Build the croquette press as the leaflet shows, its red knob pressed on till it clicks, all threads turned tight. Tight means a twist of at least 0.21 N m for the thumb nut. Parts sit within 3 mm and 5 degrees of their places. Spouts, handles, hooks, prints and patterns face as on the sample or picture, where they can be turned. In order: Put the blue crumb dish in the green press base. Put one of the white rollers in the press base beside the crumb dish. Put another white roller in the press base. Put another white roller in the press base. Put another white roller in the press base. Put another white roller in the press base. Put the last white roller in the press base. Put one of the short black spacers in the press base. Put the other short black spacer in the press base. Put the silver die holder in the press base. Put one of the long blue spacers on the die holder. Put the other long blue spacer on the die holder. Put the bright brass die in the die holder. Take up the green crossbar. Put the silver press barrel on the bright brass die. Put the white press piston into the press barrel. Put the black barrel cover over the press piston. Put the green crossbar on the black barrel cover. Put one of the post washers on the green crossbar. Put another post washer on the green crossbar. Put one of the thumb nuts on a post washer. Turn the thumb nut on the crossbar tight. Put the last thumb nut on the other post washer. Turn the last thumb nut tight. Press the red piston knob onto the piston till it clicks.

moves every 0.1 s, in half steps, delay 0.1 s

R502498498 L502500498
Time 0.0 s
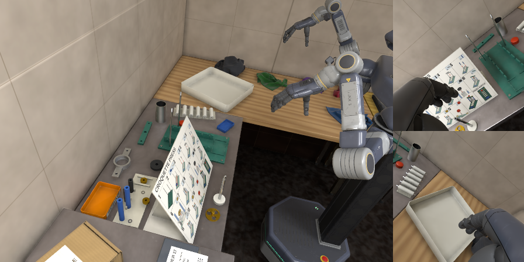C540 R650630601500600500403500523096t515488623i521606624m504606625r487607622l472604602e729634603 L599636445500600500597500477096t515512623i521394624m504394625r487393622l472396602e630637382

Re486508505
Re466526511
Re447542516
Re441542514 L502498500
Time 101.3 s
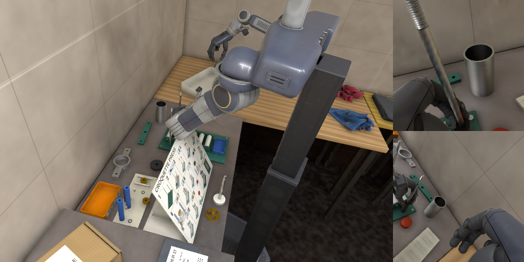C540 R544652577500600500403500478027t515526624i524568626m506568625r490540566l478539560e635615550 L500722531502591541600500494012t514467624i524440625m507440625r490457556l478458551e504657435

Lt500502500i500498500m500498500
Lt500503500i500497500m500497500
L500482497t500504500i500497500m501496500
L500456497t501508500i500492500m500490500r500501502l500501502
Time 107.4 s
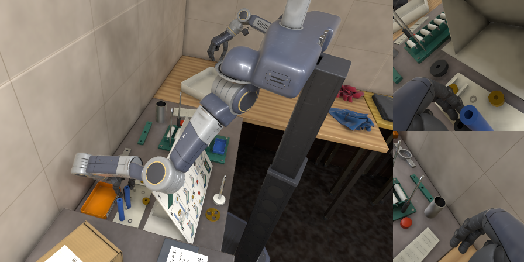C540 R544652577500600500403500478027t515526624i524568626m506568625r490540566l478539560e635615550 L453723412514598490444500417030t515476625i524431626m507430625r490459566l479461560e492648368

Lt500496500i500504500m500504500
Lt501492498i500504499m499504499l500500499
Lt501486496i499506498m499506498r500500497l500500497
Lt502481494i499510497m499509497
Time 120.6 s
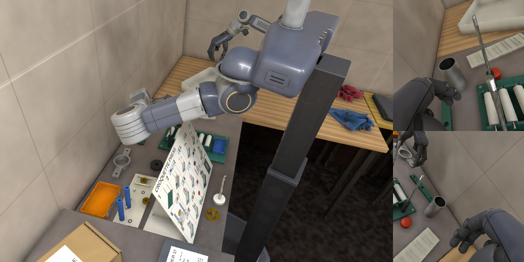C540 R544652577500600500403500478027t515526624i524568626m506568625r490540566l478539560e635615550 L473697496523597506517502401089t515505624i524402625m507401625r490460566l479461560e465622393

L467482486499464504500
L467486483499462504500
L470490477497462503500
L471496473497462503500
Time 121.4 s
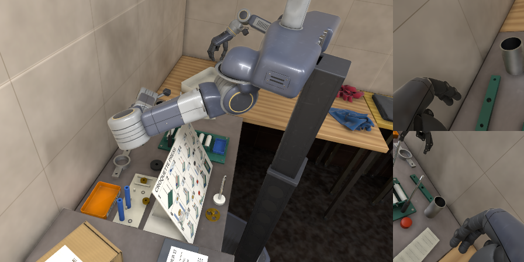C540 R544652577500600500403500478027t515526624i524568626m506568625r490540566l478539560e635615550 L460696486512599512567501426089t515505624i524402625m507401625r490460566l479461560e470627383

L487514466496464505500e523538485
L488518464495462503500e522536492
L488520464496464502500e522536495
L486520467496464502500e521534500
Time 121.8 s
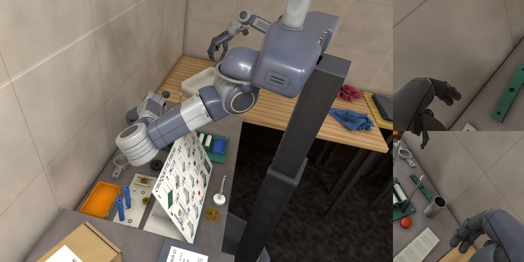C540 R544652577500600500403500478027t515526624i524568626m506568625r490540566l478539560e635615550 L458699479507599512583501445089t515505624i524402625m507401625r490460566l479461560e475636380

L484520469495464503500e518530507
L484520469495464503500e515526510
L483522470494462501500e514526514
L481524473494462501500e511524517
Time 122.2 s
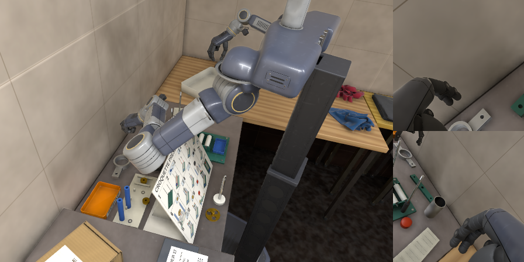C540 R544652577500600500403500478027t515526624i524568626m506568625r490540566l478539560e635615550 L454703473502600510595501470089t515505624i524402625m507401625r490460566l479461560e479642381

L481524476494464501500
L480524478494464501500
L475526479494464501500
L476526482494464501500
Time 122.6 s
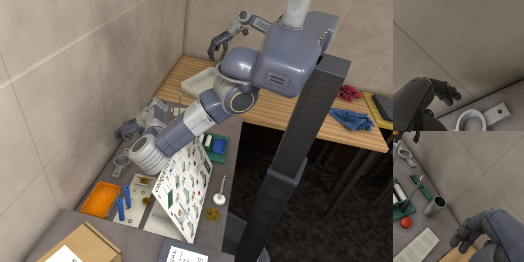C540 R544652577500600500403500478027t515526624i524568626m506568625r490540566l478539560e635615550 L448710467500600505600500502089t515505624i524402625m507401625r490460566l479461560e481647387

L475526487496464499500e501510540
L473526488496464499500e497506544
L475530489496464499500e498508546
L478536489496466499500
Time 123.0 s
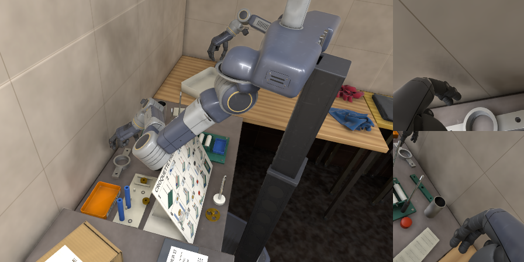C540 R544653577500600500403500478027t515526624i524568626m506568625r490540566l478539560e635615550 L443715465500600502597500526089t515505624i524402625m507401625r490460566l479461560e482649395

L479548490497480500500
L484554492
L491534492500500500500
L498510496
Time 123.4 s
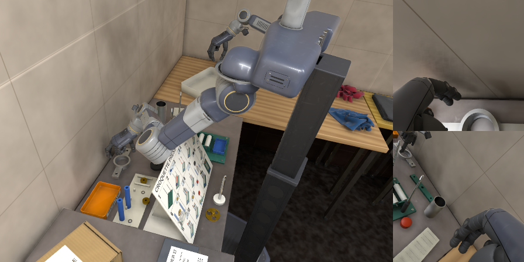C540 R544653577500600500403500478027t515526624i524568626m506568625r490540566l478539560e635615550 L438726463500600500592500538089t515505624i524402625m507401625r490460566l479461560e483651401

hold
hold
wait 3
L498498499
hold
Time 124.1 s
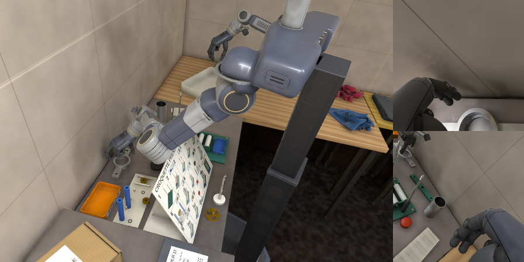C540 R544653577500600500403500478027t515526624i524568626m506568625r490540566l478539560e635615550 L438726463500600500592500538089t515505624i524402625m507401625r490460566l479461560e483651401

hold
hold
L501518498
L501536498
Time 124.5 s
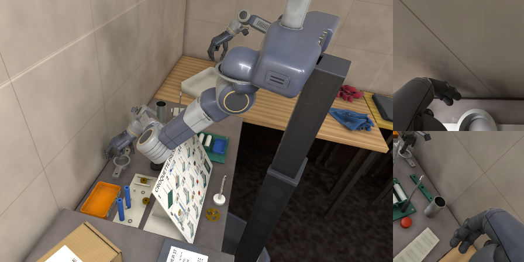C540 R544652577500600500403500478027t515526624i524568626m506568625r490540566l478539560e635615550 L438729463500600500592500538089t515505624i524402625m507401625r490460566l479461560e484652402

L503540497e504504517
L503534497
L501526498
L501518498
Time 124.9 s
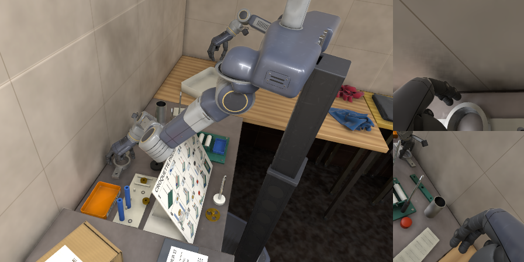C540 R544653577500600500403500478027t515526624i524568626m506568625r490540566l478539560e635615550 L438736464500600500592500538089t515505624i524402625m507401625r490460566l479461560e485653405

L500508497
hold
hold
Lt500495500i500504500m500505500
Li500505500m500506500
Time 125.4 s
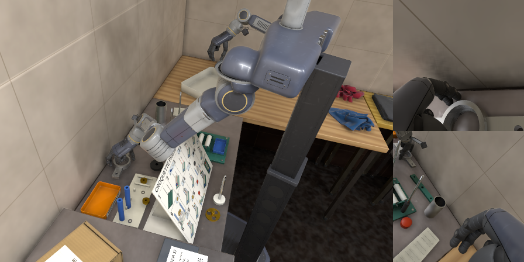C540 R544653577500600500403500478027t515526624i524568626m506568625r490540566l478539560e635615550 L438737464500600500593500538086t515504624i524403626m507403625r490460566l479461560e485653405

Lt500495500i500504500m500506500
Lt500495500i500504500m500506501
Lt500495500i500505500m500505500
Lt500495500m500505500
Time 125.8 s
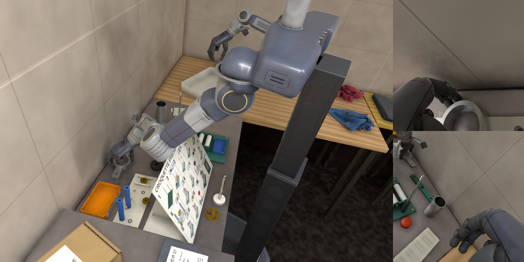C540 R544653577500600500403500478027t515526624i524568626m506568625r490540566l478539560e635615550 L438737464500600500593500538072t515497624i524410625m507410625r490460566l479461560e485653405

Lt501500500i500505500m499500500
Lt500495500i500502500m500502500
Lt501483500i499506500m500508499r500500498l500499498
Lt501472498i499511500m500513498r500500497l501500497
Lt501469497i499514500m500515498l501500497
Lt501469496i499516499m500517497r500500497l501500497
Lr500500497
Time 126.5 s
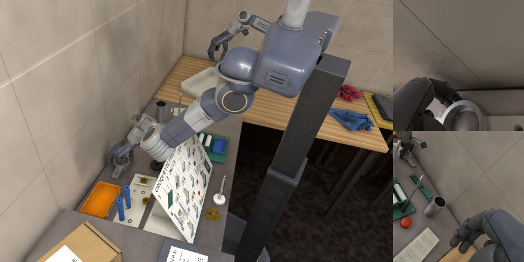C540 R544653577500600500403500478027t515526624i524568626m506568625r490540566l478539560e635615550 L438737464500600500593500538068t515495624i524412625m506411625r490460563l479461557e485653405

L503488497l500500498
L503478497r500499497l500500498
L500472497
L500474497m500516498r500499497l500499498
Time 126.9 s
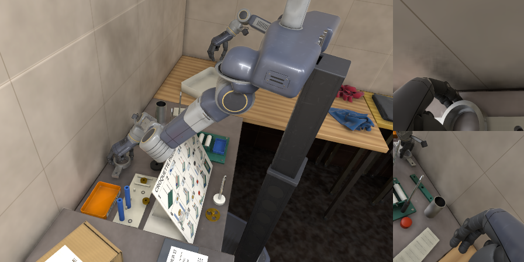C540 R544653577500600500403500478027t515526624i524568626m506568625r490540566l478539560e635615550 L438734464500600500592500538068t515495624i524412625m507411625r490459559l479461554e485653403

L500484497
L501494498
Lr500499499l500499499
hold
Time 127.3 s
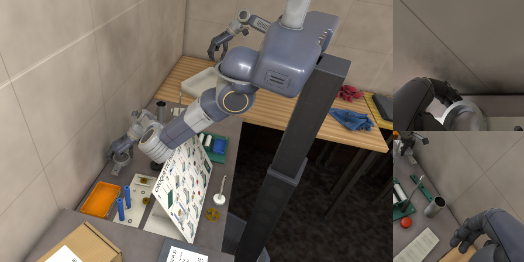C540 R544653577500600500403500478027t515526624i524568626m506568625r490540566l478539560e635615550 L438731464500600500593500538068t515495624i524412625m507411625r490458557l478459552e484652403

L503494500
L509472511t502469496r500499499l500499499
L518448523e486486504
L529432540500502500500e483482517
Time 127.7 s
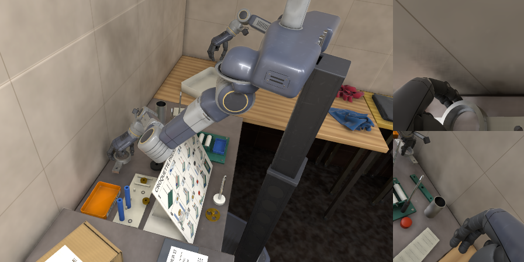C540 R544653577500600500403500478027t515526624i524568626m506568625r490540566l478539560e635615550 L440726466500600500592500538068t515495624i524412625m507411625r490457556l478458551e483651403

L537428552500504500500e484482528
L544430560500504500500e487482541
L545432561501504498500e487480549
L544432563e491478555
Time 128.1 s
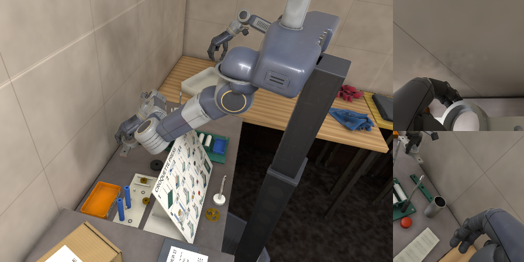C540 R544652577500600500403500478027t515526624i524568626m506568625r490540566l478539560e635615550 L450708481500600500594500535068t515495624i524412625m507411625r490457556l478458551e480647411

L544434563500502500500e494476560
L544434563500504500500e497476563
L545434561e499472564
L545434561500504500500e502468567
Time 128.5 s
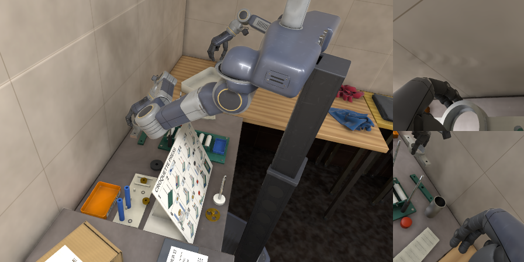C540 R544653577500600500403500478027t515526624i524568626m506568625r490540566l478539560e635615550 L459696494500600500594500533068t515495624i524412625m507411625r490457556l478458551e479642424

L545432561e506466565
L549430554501502498500e508468562
L554430545501504498500e511470556
L567438532e516476550
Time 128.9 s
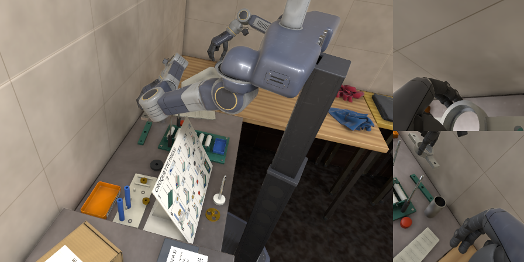C540 R544653577500600500403500478027t515526624i524568626m506568625r490540566l478539560e635615550 L470681507500600500595500531068t515495624i524412625m507411625r490457556l478458551e481635438

L582446524500504500500e523482548
L590454520e516462550
L588464519500502500500e505432551
L571488512500502500500e507444542
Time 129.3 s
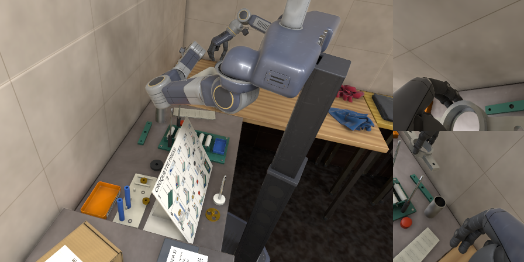C540 R544652577500600500403500477027t515526624i524568626m506568625r490540566l478539560e636615550 L488671512500600500596500529068t515495624i524412625m507411625r490457556l478458551e484626449

L550510508e513472529
L526512503e508488515
L507502498
hold
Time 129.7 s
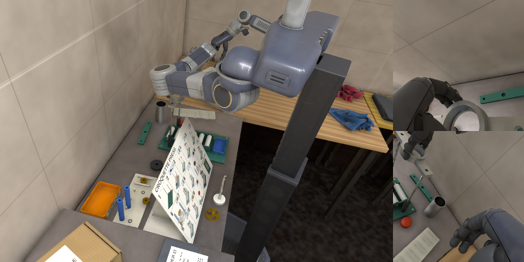C540 R544653577500600500403500478027t515526624i524568626m506568625r490540566l478539560e635615550 L495672514500600500596500528068t515495624i524412625m507411625r490457556l478458551e486622453

hold
hold
hold
L501506496
L501514496
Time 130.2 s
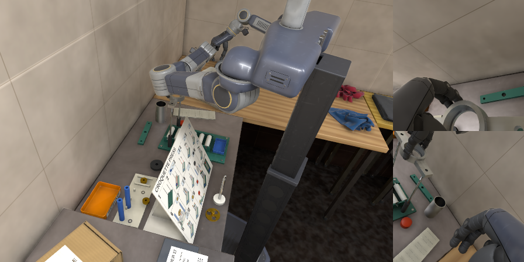C540 R544652577500600500403500478027t515526624i524568626m506568625r490540566l478539560e635615550 L495673514500600500596500528068t515495624i524412625m507411625r490457556l478458551e486622452

L500514497
L500510497
L501508496
L501506496
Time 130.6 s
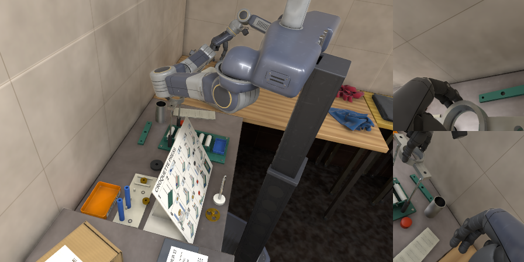C540 R544653577500600500403500478027t515526624i524568626m506568625r490540566l478539560e635615550 L495676514500600500596500528068t515495624i524412625m507411625r490457556l478458551e486624452

hold
hold
hold
L501508498
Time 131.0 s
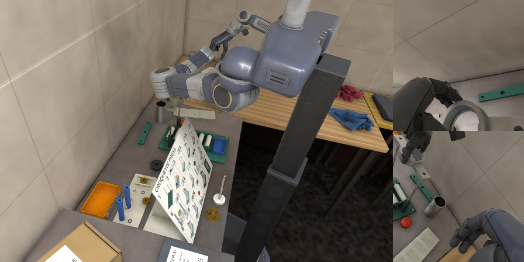C540 R544653577500600500403500478027t515526624i524568626m506568625r490540566l478539560e635615550 L495677514500600500596500528068t515495624i524412625m507411625r490457556l478458551e486624452

L501520498
L501524496
L501526496
L501538496
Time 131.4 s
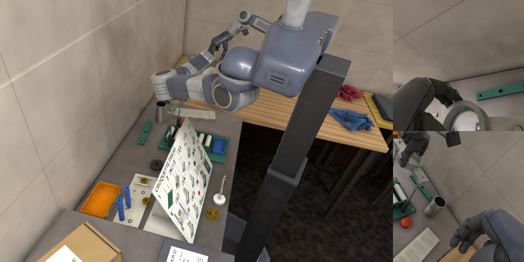C540 R544653577500600500403500478027t515526624i524568626m506568625r490540566l478539560e635615550 L495682514500600500596500528068t515495624i524412625m507411625r490457556l478458551e487627452

L501548498e512516502
L501556498e513516503
L503558497e514520502
L501560496t503469496i498515499e517522501
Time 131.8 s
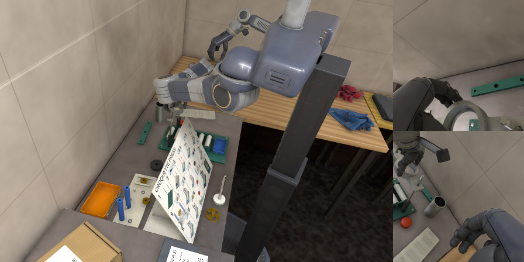C540 R544653577500600500403500478027t515526624i524568626m506568625r490540566l478539560e635615550 L495696514500600500596500528068t515495624i524412625m507411625r490457556l478458551e490631451

L500560497
L500560497
L501558496
L500554497
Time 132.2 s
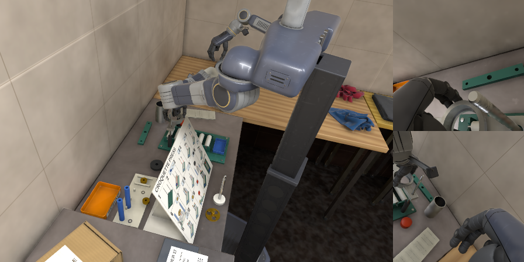C540 R544653577500600500403500478027t515526624i524568626m506568625r490540566l478539560e635615550 L495708514500600500596500528068t515495624i524412625m507412625r490457556l478458551e494636451

L500546497
L501532496
L501518496
L501506498
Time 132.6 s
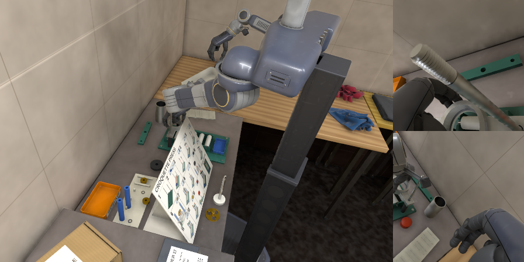C540 R544653577500600500403500478027t515526624i524568626m506568625r490540566l478539560e635615550 L495716514500600500596500528068t516495624i524412625m507412625r490457556l478458551e497639451

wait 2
Lt501476498i499512500m500512499
L500498497t500492500i499504500m500504500
Lt500501500i500499500m500499500
Lt500502500i500498500m500498500
Lt500502500i500497500m500497500
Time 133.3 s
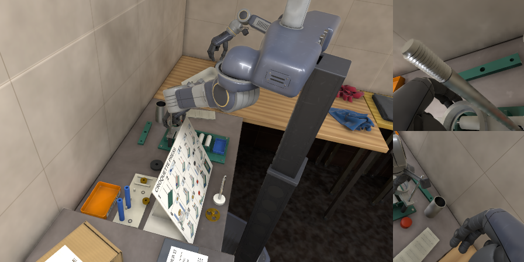C540 R544653577500600500403500478027t515526624i524568626m506568625r490540566l478539560e635615550 L495716514500600500596500528073t515498624i524410625m507410625r490457556l478458551e497639452

L501496496t500503500i500496500m500496500
L501482496t500508500i500491500m500492500r500500503l501502503e492488506
L500468497t500507500i500493500r500501504l500501503
L500464497t500504500r500502507l501502506
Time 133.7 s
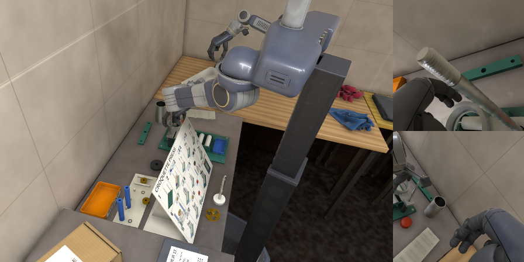C540 R544653577500600500403500478027t515526624i524568626m506568625r490540566l478539560e635615550 L495712514500600500596500528089t515506624i524401625m507402625r490458559l478459553e495637452

L503468497r500501504l500501503
L500480497t500499500r499499503l501502503
L500492497r500500502l501501503
Lr500500502
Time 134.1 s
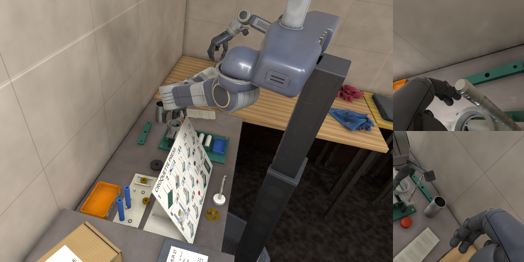C540 R544653577500600500403500478027t515526624i524568626m506568625r490540566l478539560e635615550 L495708514500600500596500528088t515505624i524401625m507401625r490459564l479461559e494636451

hold
L501494498t500495500i500505500m500504500r500501502
L499466504t500488500i500513500m500512500
L496434507t500488500i500512500m500512500
L485414508t500488500i500512500m500512500
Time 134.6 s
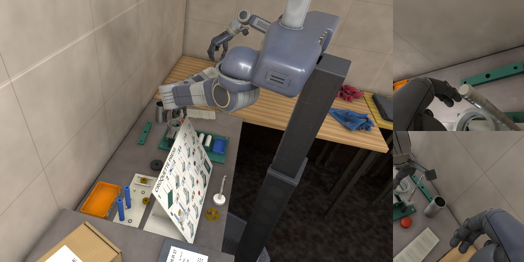C540 R544653577500600500403500478027t515526624i524568626m506568625r490540566l478539560e635615550 L495701515500600500596500528067t515495624i524413625m507412625r490460566l479461559e492634452

L470412501t500488500i500512500m500512500e470458501
L447434474500496500500t500489500i500512500m500512500e455466478
L426462446499490502500t500490500i500505500m500511500e447486451
L418484429500480500500t500498500i500505500m500505500e451500441
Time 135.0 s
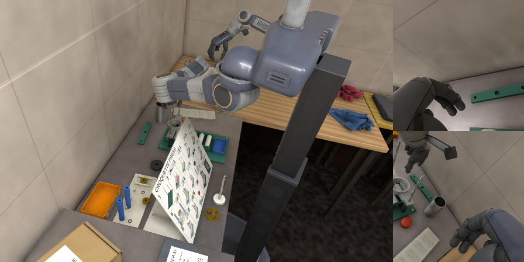C540 R544653577500600500403500478027t515526624i524568626m506568625r490540566l478539560e635615550 L484687510500600500595500532040t515481625i524426625m507426625r490460566l479461559e483628446

L422498422500474500500t500498500m500503500e460508438
L433506415500472500500i499501500e466512435
L444506408500470500500t500489498i499505499m500506498r500500498l500499499e470514430
L453506403500470500500t500497500i500502500m500502500r499500500l500500501e476518425
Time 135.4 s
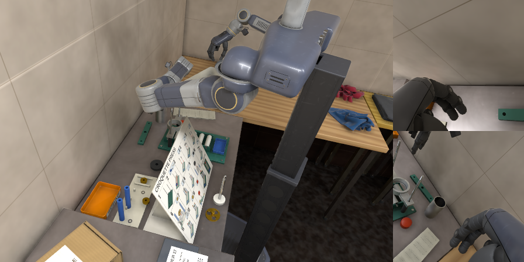C540 R544653577500600500403500477027t515526624i524568626m506568625r490540566l478539560e635615550 L468687492500600501586500551032t515477624i523429625m507431625r490460566l479461559e474630430

L460508399499472502500t501489498i500507499m499505499r500500498l500499499e482518422
L465508395499472502500t500503501i500498501m500497501r500500501l500500501e487518419
L472508393500470500500e487506419
L478508393500470500500t499506501e479480422
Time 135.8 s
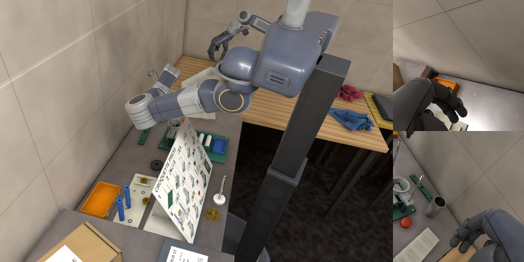C540 R544652577500600500403500478027t515526624i524568626m506568625r490540566l478539560e635615550 L461689473500600500575500567026t516473624i523432625m506432625r490460565l479461559e471633412

L480506392498472499500i500499500e481474419
L485506391498472499500e495490415
L487508390500470500500e509504414
L490508390500470500500e518508413
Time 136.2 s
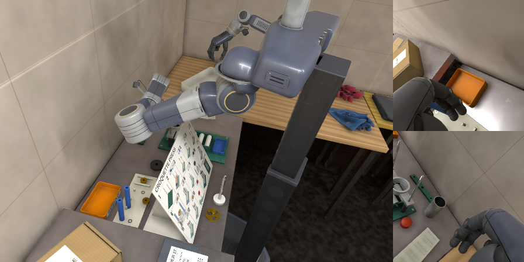C540 R544653577500600500403500478027t515526624i524568626m506568625r490540566l478539560e635615550 L457691449500600501558500581032t515477624i523429626m507430625r490460566l479461560e469631392

L492506391498472499500e525506414
L493508390498472499500e529502415
L493510390499470502500e534500416
L495510391499470502500e538498420
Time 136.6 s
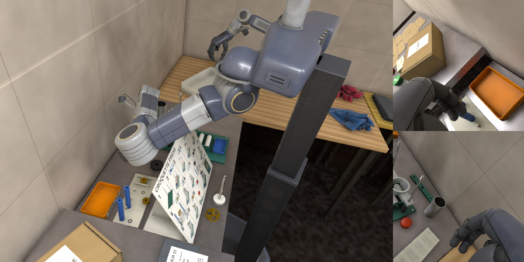C540 R544653577500600500403500478027t515526624i524568626m506568625r490540566l478539560e635615550 L455693425500600501538500592033t515477624i523429626m507429625r490460566l479461560e476631372

L496512392500472500500e544496425
L495518394500472500500e548494430
L495524397498472499500e546496442
L495530415498476499500e539502460
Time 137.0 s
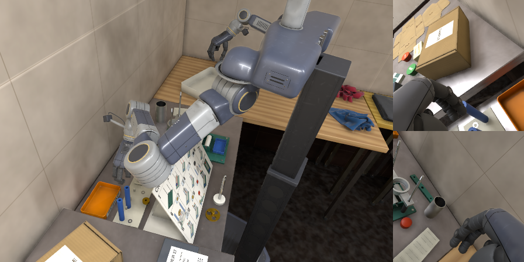C540 R544652577500600500403500478027t515526624i524568626m506568625r490540566l478539560e635615550 L453696402500600501517499599033t515477624i523429626m507429625r490460566l479461560e487630356

L496534442500482500500e528506476
L499524470
hold
hold
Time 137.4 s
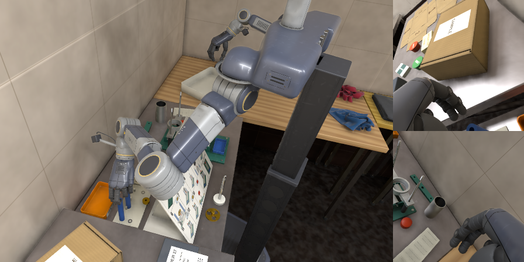C540 R544652577500600500403500478027t515526624i524568626m506568625r490540566l478539560e635615550 L453702391500600500507500600033t515477624i523429626m507429625r490460566l479461560e491631353

L503498500
L503502500
L501522498
L501542498
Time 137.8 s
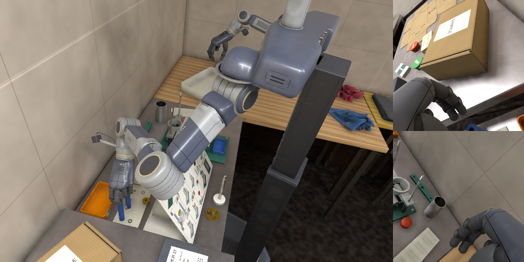C540 R544652577500600500403500478027t515526624i524568626m506568625r490540566l478539560e635615550 L453704391500600500507500600033t515477624i523429626m507429625r490460566l479461560e491632354

L501550498
L500546500
L501534498
L501522498e495506509
